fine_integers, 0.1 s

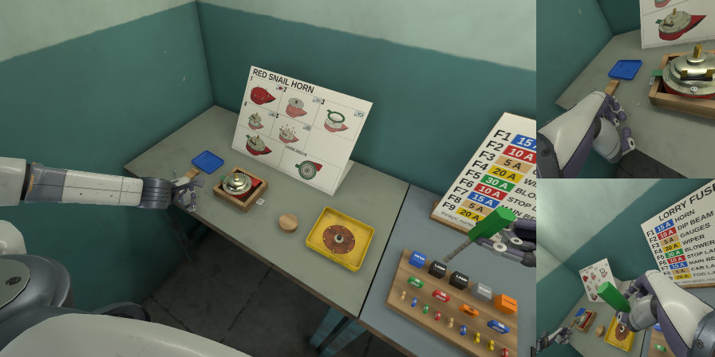R 475 -220 261, 8 95 -31, 100 -8 0, 11, tips 15 28 124, 16 64 125, 7 45 63, -10 43 56, -22 42 51. L 465 442 0, 12 -17 -98, -81 -59 0, 5, tips 17 -32 106, 18 -62 108, 6 -43 74, -10 -40 66, -21 -39 59. Base. Head 24 48. Camera 123 32 645, 61 27 -74, 41 -91 0
47485,-22040,26107,-15083,-13856,-10910,1134,1531,2817,12401,1559,6403,12502,688,4498,6313,-1002,4307,5590,-2197,4205,5051,46451,44177,-1,27059,-13750,2799,534,1705,-3232,10632,1827,-6203,10813,620,-4329,7411,-994,-4017,6593,-2145,-3939,5910,0,0,0,4197,8375

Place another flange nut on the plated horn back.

47443,-22043,26146,-15079,-13858,-10916,0,1608,4028,12101,1686,5219,12185,686,4507,6315,-1014,4328,5580,-2161,4207,5041,46450,44223,-272,27064,-13756,2813,524,1710,-3240,10632,1799,-6222,10803,619,-4337,7431,-1002,-4037,6552,-2160,-3987,5867,6,3,-4,4180,8374
